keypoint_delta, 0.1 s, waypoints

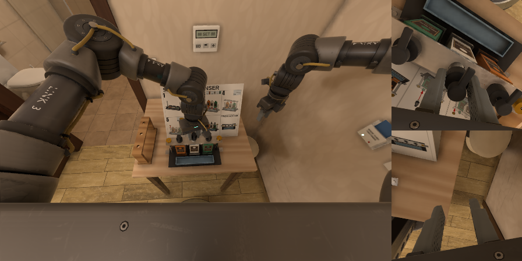R 313 485 403, 0 100 0, 88 0 48, 34. L -9 536 327, -1 100 0, -94 -1 -35, 29. Base. Head 0 56. Camera 1495, 0 83 56, 100 0 0

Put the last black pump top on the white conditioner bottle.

R500500500500500500500500501 L501505500526501511473501491 B499500500 E500499
